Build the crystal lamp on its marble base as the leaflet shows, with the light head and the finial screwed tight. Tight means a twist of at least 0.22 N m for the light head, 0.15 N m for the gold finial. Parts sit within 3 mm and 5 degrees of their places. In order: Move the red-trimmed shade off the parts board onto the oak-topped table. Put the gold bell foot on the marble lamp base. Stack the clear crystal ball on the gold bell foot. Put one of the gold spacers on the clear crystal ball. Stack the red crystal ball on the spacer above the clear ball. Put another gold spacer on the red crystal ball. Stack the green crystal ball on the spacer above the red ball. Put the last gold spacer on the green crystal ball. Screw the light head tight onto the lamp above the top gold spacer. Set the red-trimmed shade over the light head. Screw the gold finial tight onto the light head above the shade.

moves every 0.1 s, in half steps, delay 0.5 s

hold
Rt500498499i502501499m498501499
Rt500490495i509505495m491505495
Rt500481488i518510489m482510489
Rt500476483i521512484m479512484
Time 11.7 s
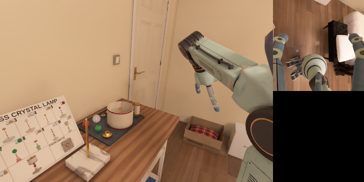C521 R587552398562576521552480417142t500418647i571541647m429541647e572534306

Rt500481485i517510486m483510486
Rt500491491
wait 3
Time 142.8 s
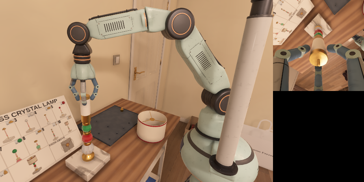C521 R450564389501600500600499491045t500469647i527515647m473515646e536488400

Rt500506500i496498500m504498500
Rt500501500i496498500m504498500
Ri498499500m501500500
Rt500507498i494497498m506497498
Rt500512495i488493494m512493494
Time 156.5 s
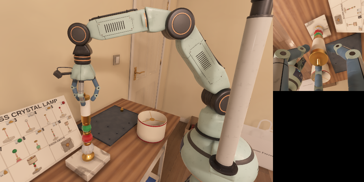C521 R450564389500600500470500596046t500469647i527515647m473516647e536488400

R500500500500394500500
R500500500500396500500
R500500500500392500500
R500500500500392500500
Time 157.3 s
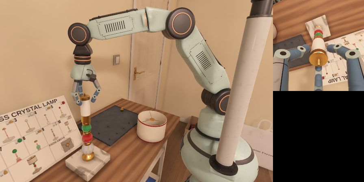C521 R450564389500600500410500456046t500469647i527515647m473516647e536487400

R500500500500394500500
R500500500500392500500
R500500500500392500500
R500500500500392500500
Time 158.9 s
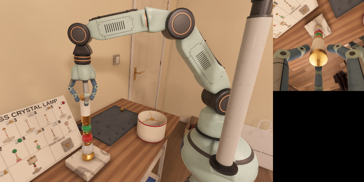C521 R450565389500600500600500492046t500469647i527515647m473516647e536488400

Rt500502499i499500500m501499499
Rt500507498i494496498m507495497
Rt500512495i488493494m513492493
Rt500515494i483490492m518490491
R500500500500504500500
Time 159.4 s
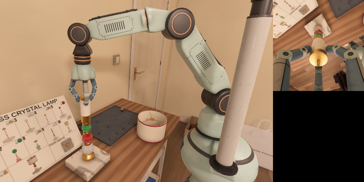C521 R450565389500600500600500492036t500474647i523513647m478513647e536488400

R500498500500522500500
R500498500500544500500
R502498501500574500500t500510496i489494495m511492495
R502498501500596500500
R500500500500606500500i488494495m512491495
R500500500500608500500t500512496i487492494m514491494
R502498501500608500500t500513495i485491493m515490493
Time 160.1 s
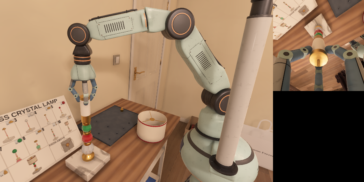C521 R450565389500600500597500475034t500475646i522513646m479513646e536488400

R500500500500608500500t500514495i484491493m516489492
R500500500500606500500
R502498501500610500500
R500500500500608500500
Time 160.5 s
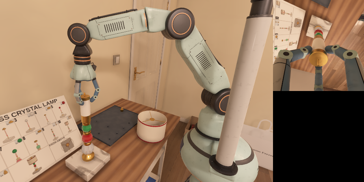C521 R450565389500600500562500421034t500475646i522513646m479513646e536488400

R500500500500606500500
R500498500500608500500
R500500500500608500500
R500500500500608500500
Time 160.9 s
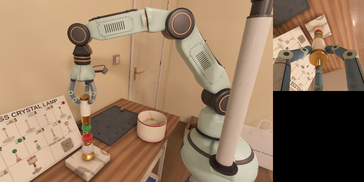C521 R450565389500600500485500401034t500475647i522513646m479513646e536488400

R500500500499608502500
R500500500499608502500
R500500500500606500500
R500500500500606500500
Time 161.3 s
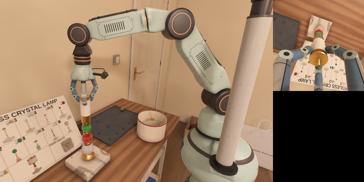C521 R450565389500600500413501452034t500475647i522513646m479513646e536488400

R500500500500608500500
R500500500500608500500
R500500500500606500500
R500500500499608502500
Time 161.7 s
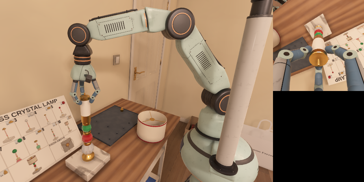C521 R450565389500600500402500520034t500475647i522513646m479513646e536488400

R500498500499608502500
R500500500500608500500
R500500500500608500500
R500500500500606500500
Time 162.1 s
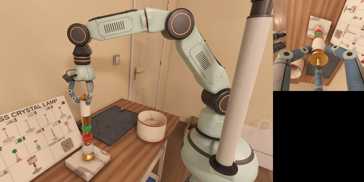C521 R450565389501600500447500585034t500475647i522513646m479513646e536488400

R500500500500608500500
R500500500500610500500
R500500500500600500500
R500500500501560498500
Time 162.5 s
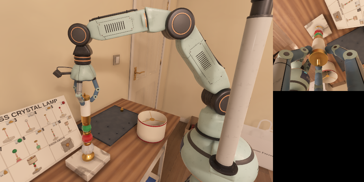C521 R450565389500600500535500594034t500475647i522513646m479513646e536488400

R500500500501522498500
hold
Rm515488492
Rt500510496i488493495m511491495
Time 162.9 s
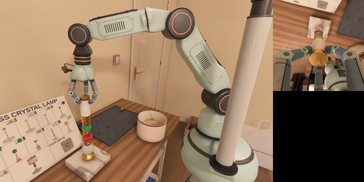C521 R450565389500600500587500549034t500475647i522513646m479513646e536488400

R500498500500498500500t500504499i496497499m504497499
R500500500500494500500t500499500i501501500m499501500
R500500500500478500500t500497500i503502500m498502500
R500500500500456500500t500495500i504502500m496503500
R500500500500428500500
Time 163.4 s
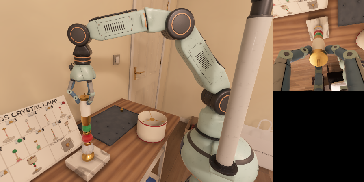C521 R450565389500600500595500532034t500475647i522513646m478513647e536488400

R500500500500406500500
R500500500500394500500m499500500
R500500500500394500500
R500500500500394500500
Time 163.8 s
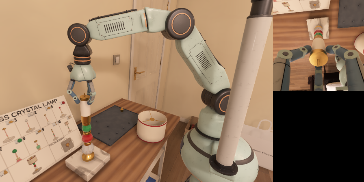C521 R450565389500600500584500554042t500471647i525515647m475515647e536488400

R500500500500392500500
R500500500500392500500
R500500500500394500500
R500500500500394500500
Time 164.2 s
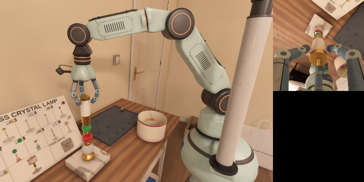C521 R450565389500600500531500595045t500469647i526515647m474516647e536488400

R500500500500394500500
R500500500500394500500
R499500502501394498500
R499500502501392498500
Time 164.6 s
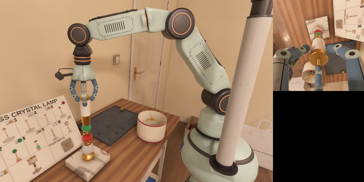C521 R450565389500600500452500588045t500469647i526515647m474516647e536488400

R500500500500392500500
R500500500500394500500
R500500500500392500500
R500500500500392500500
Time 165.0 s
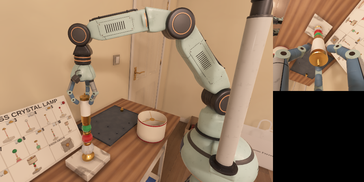C521 R450565389500600500401500516045t500469647i526515647m474516647e536488400

R500500500500392500500
R500500500501394498500
R500500500501394498500
R500500500500392500500
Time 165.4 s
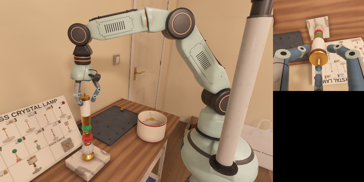C521 R450565389500600500414500449045t500469647i526515647m474516647e536488400

R500500500500392500500
R500500500500392500500
R500500500500394500500
R500500500500392500500
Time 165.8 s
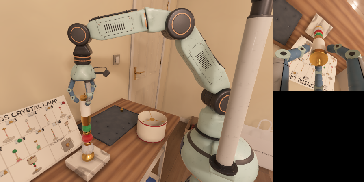C521 R450565389500600500488500401045t500469647i526515647m474516647e536488400

R500500500500394500500
R500500500500394500500
R500500500500402500500
R500500500500438500500
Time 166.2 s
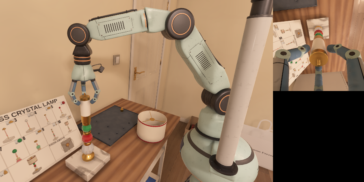C521 R450565389500600500556500417045t500469647i526515647m474516647e536488400

hold
hold
hold
Rt500506500i496497500m505497500
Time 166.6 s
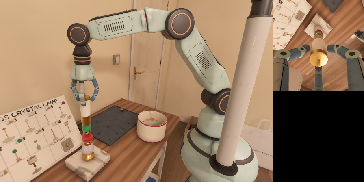C521 R450565389500600500598500481045t500469647i526515647m474516647e536488400

hold
Rt500506500i495497500m505497500
Rt500501500i495497500m501499500
Rt500504498i496498498m505497498
Rt500510496i490494495m512493495
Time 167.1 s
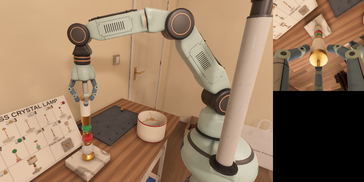C521 R450565389500600500600500490044t500470647i526515647m474515647e536488400

Rt500513495i487493494m515491493
Rt500512496
R502500501500512500500t500511496
R502500501500532500500
R500500500500560500500
R500500500500586500500
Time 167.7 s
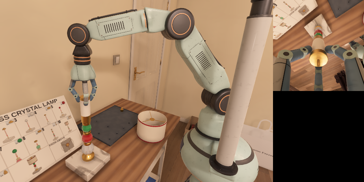C521 R450565389500600500600500490035t500475647i522513646m478513647e536488400

R502500501500602500500i487493494
R500500500500604500500t500513495i485492493m516489492
R501500498500604500500t500514494i483491492m518488491
R501500498500604500500t500515494i482491492
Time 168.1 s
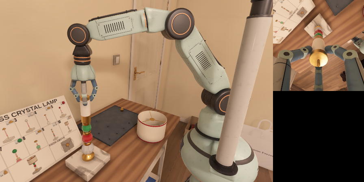C521 R450565389500600500591500458034t500475647i522512646m478513647e536488400

R500500500500604500500
R500498500500606500500
R500498500500606500500
R500500500500604500500
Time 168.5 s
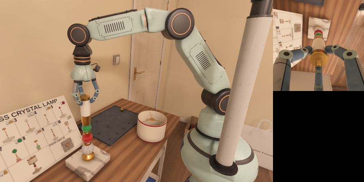C521 R450565389500600500534500406034t500475647i522512646m478513647e536488400

R500500500500606500500
R500498500500606500500
R500498500500604500500
R500500500500606500500
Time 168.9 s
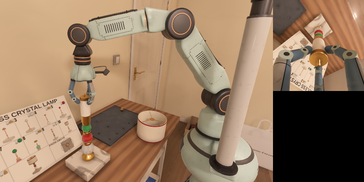C521 R450565389500600500457500410034t500475647i522512646m478513647e536488400

R500500500499606502500
R500498500499606502500
R500500500500604500500
R499500502500606500500
